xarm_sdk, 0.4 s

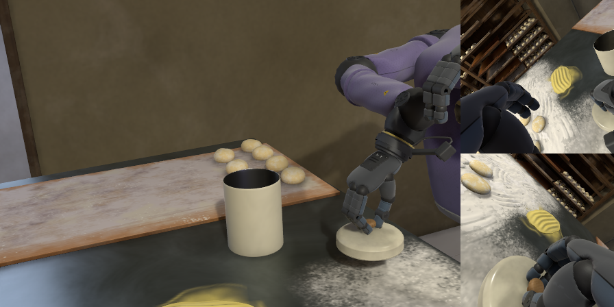R 580 125 83, 0 0 -100, 100 0 0, 10, tips 18 29 104, 26 55 105, 7 55 105. L 514 247 294, 0 0 -100, -100 0 0, 83, tips 17 11 104, 26 -92 107, 7 -92 107. Camera 1060 806 482, -32 -90 -31, -93 35 -7
right.set_servo_cartesian([579.6, 125.3, 82.9, -180.0, 0.1, 90.0])
right.set_gripper_position(106)
right.move_thumb(18.0, 29.2, 103.8)
right.move_index(26.3, 55.1, 105.3)
right.move_middle(7.2, 55.1, 105.3)
left.set_servo_cartesian([513.7, 247.1, 294.0, 179.9, -0.1, -90.0])
left.set_gripper_position(850)
left.move_thumb(16.8, 10.8, 104.2)
left.move_index(26.3, -91.8, 106.6)
left.move_middle(7.2, -91.8, 106.6)

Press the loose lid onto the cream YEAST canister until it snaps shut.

right.set_servo_cartesian([610.7, 86.5, 164.8, -179.9, 0.0, 90.0])
right.set_gripper_position(0)
right.move_thumb(20.8, 54.3, 92.4)
right.move_index(26.3, 36.1, 95.9)
right.move_middle(7.2, 46.2, 101.9)
left.set_servo_cartesian([513.7, 247.0, 294.0, 179.9, 0.0, -90.0])
